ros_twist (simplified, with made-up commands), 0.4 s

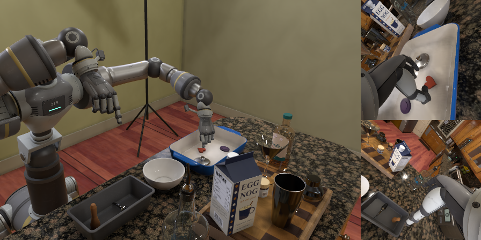R 601 -72 361, 0 0 -100, 100 0 0, 61, tips 13 -11 103, 13 89 104, 5 36 63, -9 34 55, -18 33 51. L 581 429 40, 1 0 -100, -68 74 -1, 28, tips 13 -11 90, 13 -67 91, 5 -36 62, -8 -34 56, -18 -33 50. Camera 1203 -535 718, -55 71 -44, 78 62 3

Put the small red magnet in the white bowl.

right_twist: {linear: {x: 0.000, y: 0.000, z: 0.000}, angular: {x: 0.00, y: 0.00, z: 0.00}}
right_gripper: {position: 0.061}
right_thumb: {thumb_x: 0.000, thumb_y: 0.000, thumb_z: 0.000}
right_index: {index_x: 0.000, index_y: 0.000, index_z: 0.000}
right_middle: {middle_x: 0.000, middle_y: 0.000, middle_z: 0.000}
right_ring: {ring_x: 0.000, ring_y: 0.000, ring_z: 0.000}
right_little: {little_x: 0.000, little_y: 0.000, little_z: 0.000}
left_twist: {linear: {x: -0.006, y: 0.002, z: -0.073}, angular: {x: 0.00, y: 0.00, z: 0.00}}
left_gripper: {position: 0.028}
left_thumb: {thumb_x: 0.000, thumb_y: 0.000, thumb_z: 0.000}
left_index: {index_x: 0.000, index_y: 0.000, index_z: 0.000}
left_middle: {middle_x: 0.000, middle_y: 0.000, middle_z: 0.000}
left_ring: {ring_x: 0.000, ring_y: 0.000, ring_z: 0.000}
left_little: {little_x: 0.000, little_y: 0.000, little_z: 0.000}
